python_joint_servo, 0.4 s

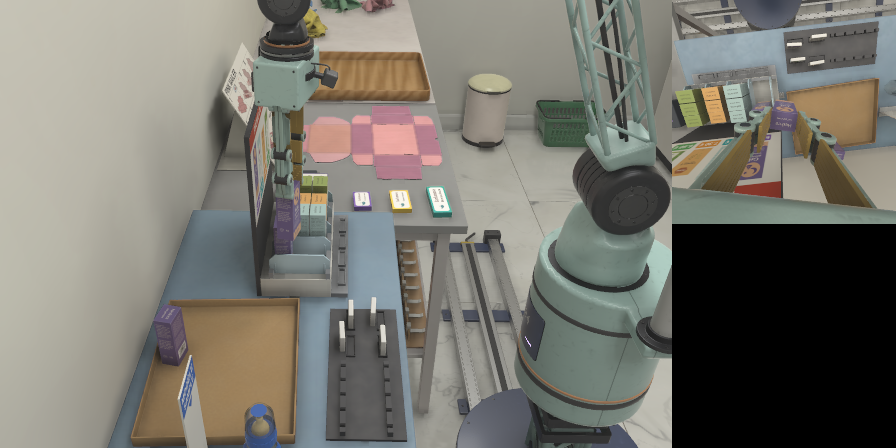R joints 0 16 113 2 51 14, 653 13 294, 2 3 -100, 25 97 3, 44. Torso joints 63. Camera 556 1067 914, 1 -83 -56, -100 -1 0
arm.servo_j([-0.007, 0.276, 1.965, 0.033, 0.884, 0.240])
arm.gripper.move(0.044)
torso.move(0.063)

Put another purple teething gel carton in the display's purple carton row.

arm.servo_j([0.082, 0.259, 1.994, 0.002, 0.884, -0.072])
arm.gripper.move(0.041)
